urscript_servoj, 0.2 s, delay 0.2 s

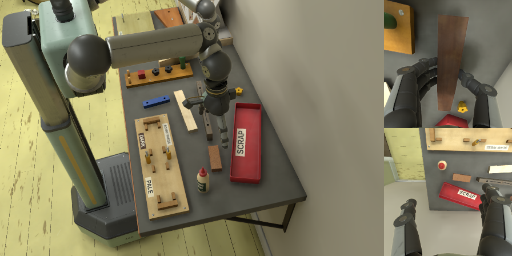R joints -3 136 0 101 -74 44 19, 418 -513 308, 0 0 -100, 0 100 0, 126, tips 0 -75 145, 23 74 147, 0 74 147, -23 74 147. L joints 106 6 -121 73 -66 23 -20, 605 41 57, 0 0 -100, 100 2 0, 34, tips 0 26 144, 23 -26 146, 0 -26 146, -23 -26 146. Torso joints 726. Base. Camera 164 -1179 1132, 17 63 -76, 95 -31 -5
servoj([-0.0534, 2.3807, 0.0026, 1.7649, -1.2989, 0.7744, 0.3300]) # right
rq_move(0) # right
set_thumb([0.000, -0.075, 0.145]) # right
set_index([0.023, 0.074, 0.147]) # right
set_middle([0.000, 0.074, 0.147]) # right
set_ring([-0.023, 0.074, 0.147]) # right
servoj([1.8414, 0.0965, -2.1125, 1.2823, -1.1460, 0.3966, -0.3568]) # left
rq_move(186) # left
set_thumb([0.000, 0.026, 0.144]) # left
set_index([0.023, -0.026, 0.146]) # left
set_middle([0.000, -0.026, 0.146]) # left
set_ring([-0.023, -0.026, 0.146]) # left
set_torso([0.726])
set_base([0.000, 0.000, 0.0000])

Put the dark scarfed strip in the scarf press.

servoj([-0.0532, 2.3796, 0.0022, 1.7656, -1.2984, 0.7732, 0.3304]) # right
servoj([2.0420, 0.3268, -2.0116, 1.7023, -1.2379, 0.3987, -0.2569]) # left
rq_move(216) # left
set_thumb([0.000, 0.003, 0.136]) # left
set_index([0.023, -0.013, 0.143]) # left
set_middle([0.000, -0.012, 0.142]) # left
set_ring([-0.023, -0.012, 0.142]) # left
